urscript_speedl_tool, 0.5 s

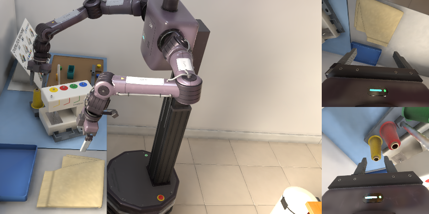R -458 1112 1481, -5 94 -32, 99 1 -13, 52. L -140 963 980, -26 97 3, 27 11 -96, 110. Base. Camera 1282, 11 61 79, 98 -18 0

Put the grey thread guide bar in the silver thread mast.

speedl(in_tool([0.200, 0.023, -0.063, -0.04, 0.15, -0.11]), a=5) # right
rq_move(184) # right
speedl(in_tool([0.000, -0.001, -0.001, 0.00, 0.00, 0.00]), a=5) # left
rq_move(0) # left
set_base([0.000, 0.000, 0.000])
